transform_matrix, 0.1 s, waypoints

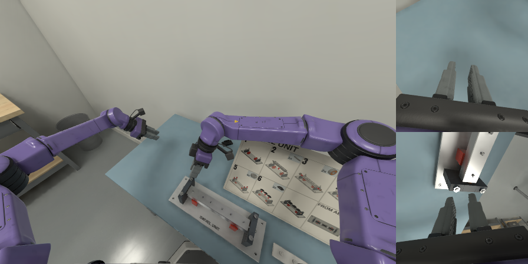R 386 20 1010, -24 33 -91, -96 2 26, 24. L 611 230 973, 20 -66 -72, -97 -21 -8, 24. Base. Camera 132 2 1481, 71 1 -71, 1 -100 0
right matrix: -0.105 -0.965 -0.241 0.386 -0.942 0.019 0.334 0.020 -0.318 0.262 -0.911 1.010; gripper: 0.024
left matrix: 0.098 -0.974 0.205 0.611 -0.718 -0.212 -0.663 0.230 0.689 -0.082 -0.720 0.973; gripper: 0.024
base: 0.000 0.000 0.000

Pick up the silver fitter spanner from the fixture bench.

right matrix: -0.109 -0.964 -0.240 0.386 -0.941 0.023 0.338 0.019 -0.321 0.263 -0.910 1.010
left matrix: 0.095 -0.974 0.204 0.611 -0.720 -0.209 -0.662 0.230 0.687 -0.084 -0.722 0.973
base: -0.001 0.000 -0.170
